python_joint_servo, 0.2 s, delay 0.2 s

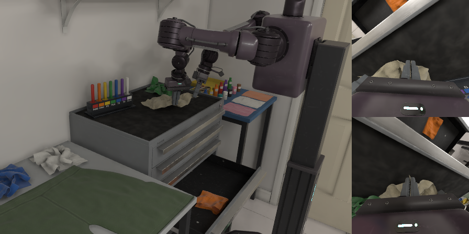R joints 97 42 -112 108 -53 -1 123, 480 -98 1025, 14 28 -95, -54 83 17, 2. L joints 94 24 -107 95 -68 -3 126, 500 55 1023, 12 -8 -99, 57 82 0, 3. Torso joints 866. Base. Camera -250 1258 1545, 48 -79 -39, -84 -55 7
right.servo_j([1.690, 0.741, -1.960, 1.891, -0.929, -0.024, 2.141])
right.gripper.move(0.002)
left.servo_j([1.645, 0.426, -1.869, 1.664, -1.179, -0.049, 2.203])
left.gripper.move(0.003)
torso.move(0.866)
base.move(0.000, 0.000, 0.000)

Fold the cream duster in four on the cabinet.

right.servo_j([1.782, 0.691, -1.951, 1.937, -1.028, -0.108, 2.113])
right.gripper.move(0.000)
left.servo_j([1.703, 0.601, -1.835, 1.892, -1.125, -0.162, 2.163])
